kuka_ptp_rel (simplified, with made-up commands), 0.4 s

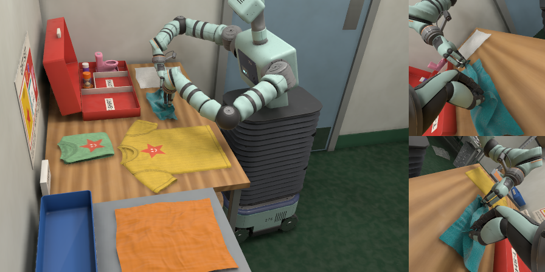R joints 83 74 -63 111 123 -63 -12, 510 -144 836, 0 0 -100, 17 98 0, 0, tips 13 35 103, 17 46 105, 4 44 104. L joints 79 40 -49 97 113 -85 0, 522 -1 824, -1 0 -100, 1 100 0, 0, tips 13 -35 103, 18 -48 105, 4 -47 105. Torso joints 120. Base. Camera 985 1469 1671, -34 -77 -55, -93 36 7

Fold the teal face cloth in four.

R: PTP_REL {A1 1.89, A2 0.27, A3 0.54, A4 -0.40, A5 2.11, A6 -1.89, A7 0.98}
L: PTP_REL {A1 2.04, A2 0.45, A3 0.26, A4 -0.36, A5 2.05, A6 -1.10, A7 0.98}
L: GRIP(0.5)
